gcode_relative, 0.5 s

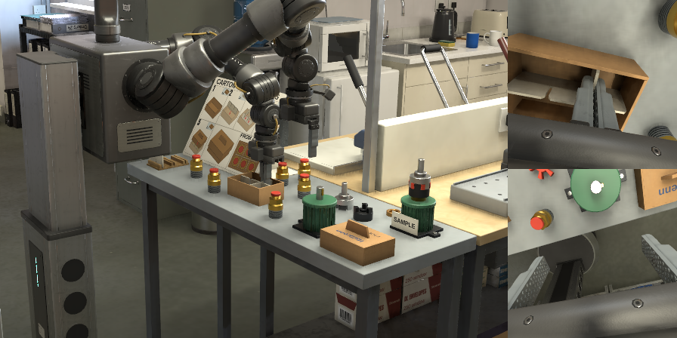R 419 -320 231, 0 0 -100, 0 -100 0, 110. L 509 -47 46, 0 0 -100, 12 -99 0, 2. Base. Camera -751 -1868 754, 53 80 -29, 83 -55 1

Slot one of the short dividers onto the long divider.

T2 G91 G1 X-0.3 Y0.0 Z0.0 A0.0 B0.0 C0.0 S14.9
